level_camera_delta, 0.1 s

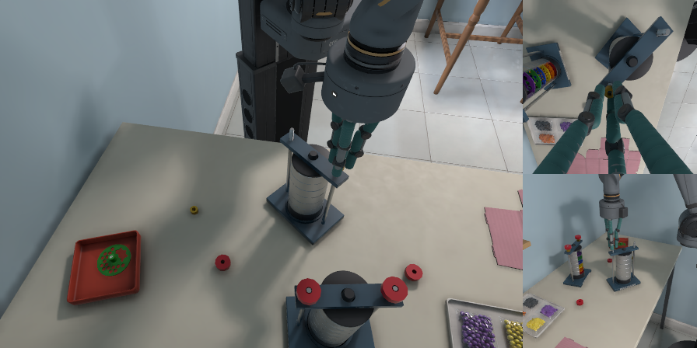R 120 425 330, -1 100 0, -57 0 82, 16. Base. Camera 657, -2 81 59, 100 2 0

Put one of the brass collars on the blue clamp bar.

R500507500500500500493 B500500500
